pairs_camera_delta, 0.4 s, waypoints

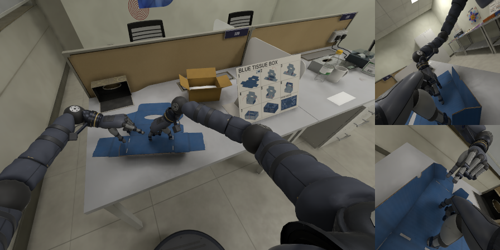R -130 68 737, 2 66 75, -100 7 -4, 53, tips 11 4 125, 14 99 124, 6 44 73, -10 41 65, -22 40 58. L -240 50 653, 47 61 64, -88 39 28, 62, tips 15 6 125, 15 -99 125, 6 -44 74, -10 -40 66, -21 -39 59. Base. Head -12 48. Camera 607, 0 -67 -74

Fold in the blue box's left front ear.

R: position x=-28 y=+19 z=+4 rotation rx=-0.6 ry=-2.6 rz=-2.3 grip=+6 thumb thumb_x=+4 thumb_y=-6 thumb_z=-1 index index_x=+0 index_y=-3 index_z=+1 middle middle_x=+0 middle_y=+0 middle_z=-1 ring ring_x=+0 ring_y=+0 ring_z=+0 little little_x=+0 little_y=+0 little_z=+0 | L: position x=-33 y=+14 z=-10 rotation rx=-0.3 ry=-2.5 rz=-2.7 grip=-1 thumb thumb_x=+0 thumb_y=-1 thumb_z=+0 index index_x=+0 index_y=+0 index_z=+0 middle middle_x=+0 middle_y=+0 middle_z=+0 ring ring_x=+0 ring_y=+0 ring_z=+0 little little_x=+0 little_y=+0 little_z=+0 | base forward=+3 left=+0 turn_left=-3.6 | head pan=-0.1 tilt=+0.0
